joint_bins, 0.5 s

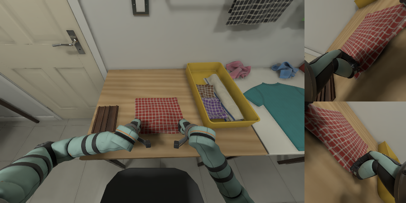R joints 2 16 -27 136 30 -111 63, 354 -145 11, 0 -1 -100, 100 7 0, 0, tips 12 42 100, 17 44 104, 2 46 104. L joints 36 34 -62 131 47 -122 115, 356 71 12, 1 0 -100, -100 7 -1, 0, tips 12 -39 101, 18 -47 105, 4 -46 104. Torso joints 235. Base. Head 0 46. Camera 140 0 551, 59 0 -80, 0 -100 0

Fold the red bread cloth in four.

129 125 130 131 131 122 128 0 128 128 128 128 127 128 128 128 128 128 127 131 131 132 122 129 0 128 128 128 128 128 128 128 128 128 128 128 128 128 128 128
